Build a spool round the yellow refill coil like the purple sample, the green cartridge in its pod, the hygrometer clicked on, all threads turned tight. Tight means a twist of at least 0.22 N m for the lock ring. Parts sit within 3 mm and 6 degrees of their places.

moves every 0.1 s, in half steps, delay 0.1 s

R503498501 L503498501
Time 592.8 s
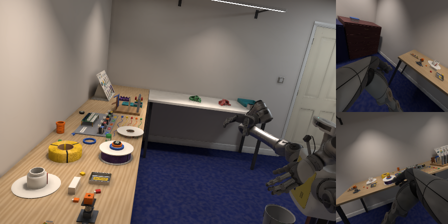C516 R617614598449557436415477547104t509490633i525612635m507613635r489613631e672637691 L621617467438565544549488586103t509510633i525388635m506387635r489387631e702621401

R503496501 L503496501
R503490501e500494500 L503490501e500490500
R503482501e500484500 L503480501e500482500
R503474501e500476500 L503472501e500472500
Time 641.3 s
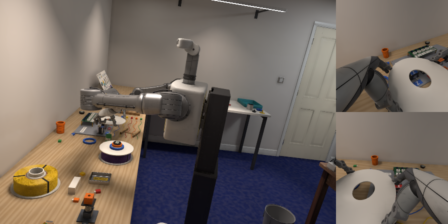C516 R427649686490590458406505533104t509490633i526614634m506613635r489543572e540583720 L418648643507590543600495494103t509511632i526387634m507387635r489456571e422583538

R442492404501492502500 L458492411500492500500
R444494394498492501500 L461496403500492500500
R447496386498492501500 L462498396499492498500
R447496381500492500500 L463498392499492498500
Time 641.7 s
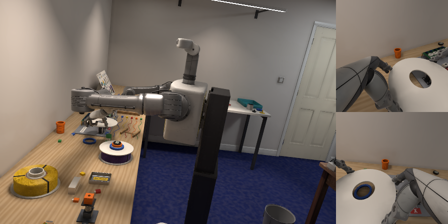C516 R415648667493590457404505526104t509490633i526615634m506613635r489543572e524591717 L409648624504590544600496500103t509511632i525388635m507387635r489456571e418580521

R447496381501492502500 L463498392500494500500i503508502
R446496380499492503500 L463496392500494500500
R446498380498492501500 L464498391502492499500
R446496380500492500500i504502499 L465498393502492499500
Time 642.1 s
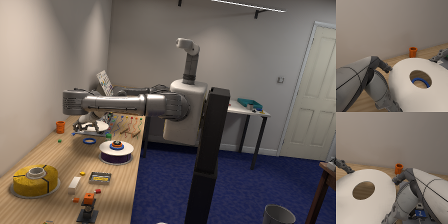C516 R403648643496590457402505521104t509490632i526615634m506613635r489543572e506598710 L400648600501590543600496506103t509511632i525389635m507387635r489456571e418577499

R447496381501492502500 L463498393500494500500i503506502
R447496381499492503500 L463498393500494500500
R448498381498492501500 L463498393500494500500i503505502
R452498379498494501500 L465498393500494500500
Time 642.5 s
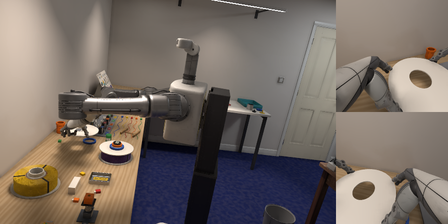C516 R392648620499590457401505514104t509490633i526615634m506613635r489543572e487603698 L392648577498590544599496513103t509511632i525388635m507387635r489456571e422574478

R456498377499494503500 L471498390502494499500
R465500377499494503500 L477498389502494499500
R470500375499494503500e433516408 L481500389500496500500
R477500376e440516405 L486500390500498500500i503506502
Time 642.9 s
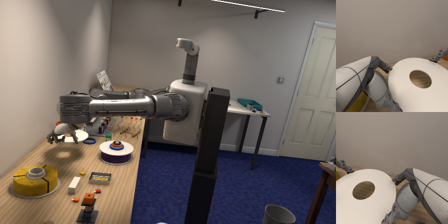C516 R383648596501590457401505509104t509490633i526615634m506613635r489543572e470605682 L385648553496590544598495518103t509511632i525388635m507387635r489456571e432570459

R482500376498498501500e443510403 L489500388500498500500
R485500374498496501500e449506400 L489500388500498500500
R485500374e453504396 L492500389502498499500
R485502374499498503500e459502393 L492500389502498499500
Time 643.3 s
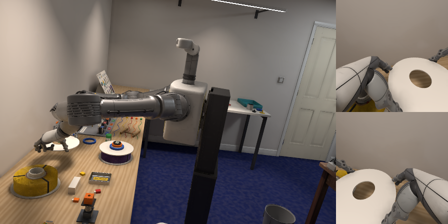C516 R379649571502590457400505506104t509491633i526615634m506613635r489543572e459607663 L381649528495590543598496520103t509511632i525388635m507387635r489456571e444565443

R486502376498496501500i503501499e464500391 L493500391500498500500
R487502378 L492502393500498500500
R489504382498498501500 L493506395500498500500
R492510389499498503500 L495510401i504507502
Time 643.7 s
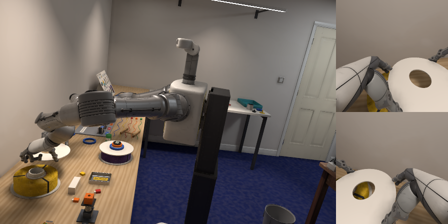C516 R375650546504590457400506504104t509490633i526615634m506613635r489543572e451606642 L379650503494590543597495523103t509511632i525387635m507387635r489456571e456560433

R496516398 L498514410
R500524414 L501522427501500502500
R504528432 L503528446
R505526454 L504526467
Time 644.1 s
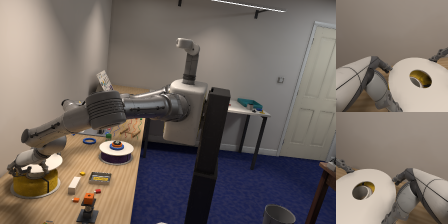C516 R374655527504591458400505503104t509490633i526615634m507613635r489543572e448604622 L378654484494590543597495524103t509510632i526388635m507387635r489456571e464558428

R505520469e502494462 L504522485
R503514483e499490474 L504514498i503505501
R503508492e499492483 L505508506
Re501498488 Le488502508
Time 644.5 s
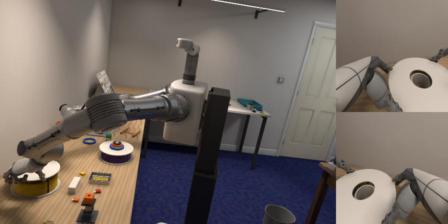C516 R374659522503591458400505503104t509490633i526615634m506613635r489543572e449603615 L378658479494590543597495524103t509510632i526389635m507387635r489456571e465559427

L506500513502502499500i503504501
Li503502500
Ri502503498 Li503501500
Li503500500
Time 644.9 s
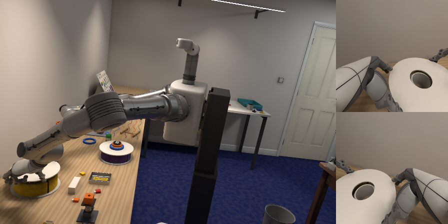C516 R374660522503591458400505503104t509490632i526615634m506613635r489543572e448603615 L378659479494590543597495524103t509510632i526389635m507387635r489456571e464559428

R505498497 L506498513i502500499
R506500499 L507500514i502499499
R507502501 L508502516
R507504501 L508504516i502499499
R506508499 L507508514i503498499
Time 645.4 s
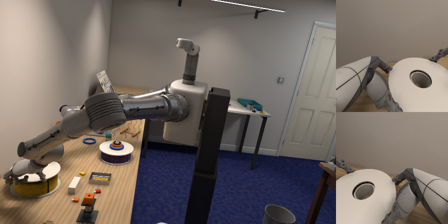C516 R374660523503591458400505503104t509490633i526615634m506613635r489543572e448603616 L379660479494590543597495524103t509510632i526388635m507387635r489456571e464559428

R504512498 L505512511
R505516496 L505516511i503497499
R505516496e502498486 L503516512
R505514497e500494487 L503512512i502498499
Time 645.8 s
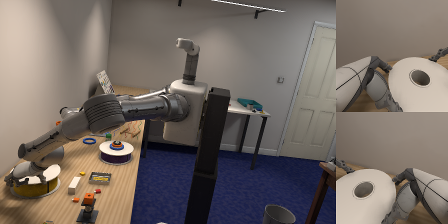C516 R374663523503590458400505503104t509490633i526615634m506613635r489543572e449604615 L379663480494590543597495523103t509509633i526386634m507387635r489456571e463561428

R504508498e500496487 L502508510i502499499
Re500500487
Li502499499
hold
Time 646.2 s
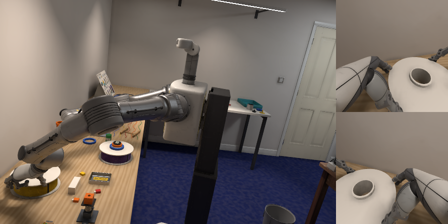C516 R374665523503590458400505503104t509491633i526616634m506613635r489543572e449603615 L379665480494590543597495523103t509509633i526386634m507387635r489456571e462563428

hold
R504498505 L505496502
R502498514i503501499 L506496493
R500498520 L507498486
R501498522t500501500i500502499 L506496484t500500501i500497499
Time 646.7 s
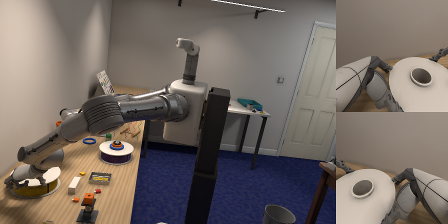C516 R374665524503590457400505503104t509492633i527614634m506613635r489543572e448603616 L379665479494590544597495523103t509507633i527387635m507387635r489456571e462562428

R502492514t500497500i498501500 L505490491t500503500i499498499
R502486510i498500500 L504482500i498499500
R505480511t500497500 L506468504t500502499
R508478523501500502500 L504454505
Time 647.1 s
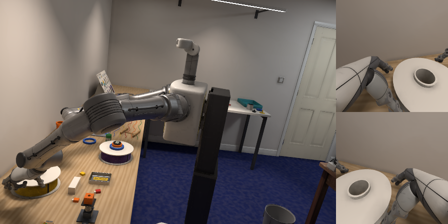C516 R374664527503590457400505503104t509491633i526613635m506613635r489543572e448603619 L379663476494590544597495523103t509509633i526389635m507387635r489456571e464560428

R512478539502500504500 L505444506t500501500
R516482557502500504500t500502501i500497501m500498500 L505444506
R520490575503498505500m500499500 L504452505
R523498591503498507500t500511503i499493502m500494501r500500498 L505468506
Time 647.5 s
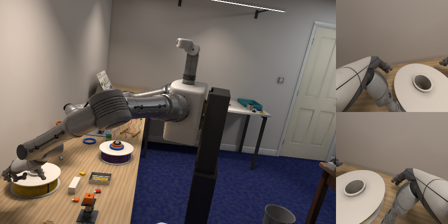C516 R376660534501591458400502503104t509490633i526612635m506612635r489543572e448601629 L379653476494590544597495523103t509511633i526387635m507387635r489456571e468556426

R526506603502500508500t500501500i500499500m500499500r501500500e522514598 L504482505
R529512608502500508500t500506501i500499500m500497500e531518600
R528514611502500510500t500516502i500494501m500492500r500501498
R528514611503500512500t499500500i500501500m500499500r499500500
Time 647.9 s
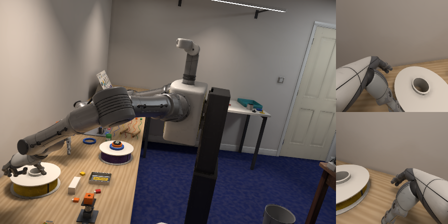C516 R380661555495591459400496503096t510496635i526608636m506609636r490543571e452603650 L379649476494590544597495523103t509510633i526387635m507387635r489456571e470554425

R529516610503500512500t499493498i500502499m500502500
R529514610502500510500
R527514609506500508500
R527512609510500507500
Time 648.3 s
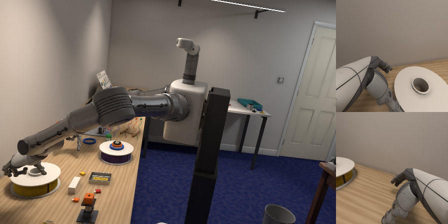C516 R385664578486591461401487503096t510495634i526607636m506608636r489543571e462604671 L379649476494590544597495523103t509510633i526387635m507387635r489456571e470554425

R526512607514498502500i500501500
R526512607518498496500
R523512606523498492500
R522512604528498489500
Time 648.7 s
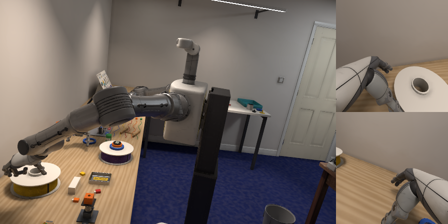C516 R390668601485594470401484501099t509494633i526609635m506608636r489543571e471600686 L379649476494590544597495523103t509510633i526387635m507387635r489456571e470554425

R522510598529498486500
R520508590526498485500
R517508578523498487500
R514508564519500489500
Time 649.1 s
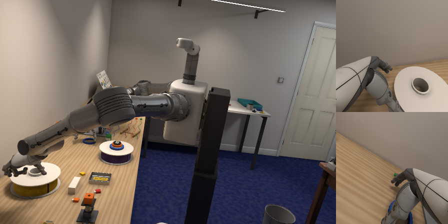C516 R394670621492599487400492498099t509493633i526609635m506608636r489543571e475590693 L379649476494590544597495523103t509510633i526387635m507387635r489456571e470554425

R510504544514500491500
R506502528508500494500
R504500514
R504498505502500499500
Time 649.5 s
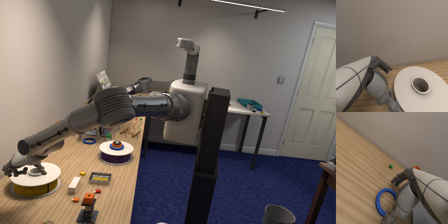C516 R397672634500600499400500497099t509493633i526609635m506608636r489543571e476586695 L379649476494590544597495523103t509510633i526387635m507387635r489456571e470554425

R503498501
hold
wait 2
L503496505
hold
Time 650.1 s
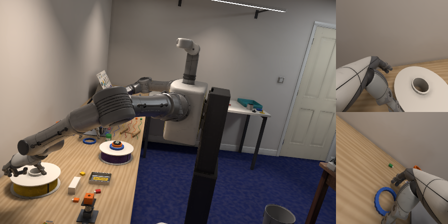C516 R397672634500600500400500497099t509494633i526609635m506608636r489543571e476585695 L379649476494590544597495523103t509510633i526387635m507387635r489456571e470554425

L503498505
hold
hold
hold
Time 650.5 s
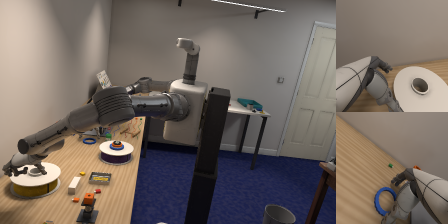C516 R397672634500600500400500497099t509493633i526609635m506608636r489543571e476585695 L379649477494590544597495523103t509510633i526387635m507387635r489456571e470554425

R503504501
R504510503
R504520505
R504524505
R504520503
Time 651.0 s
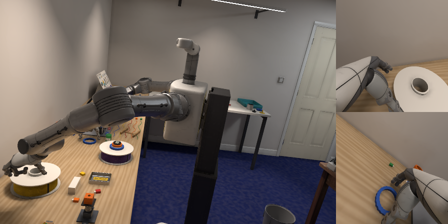C516 R397674634500600500400500497099t509494633i526609635m506608636r489543571e476587695 L379649477494590544597495523103t509510633i526387635m507387635r489456571e470554425

R503514501
hold
hold
hold
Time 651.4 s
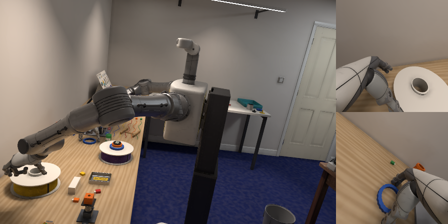C516 R397678635500600500400500497099t509494633i526609635m506608635r489543571e476589694 L379649477494590544597495523103t509510633i526387635m507387635r489456571e470554425

Rt500503500i500498500m501499500
Rt501506500i500495500m501495500
Rt501509500i500492500m500492500
Rt502510500i500491500m500489500
Rt501506500i500490500m500488500
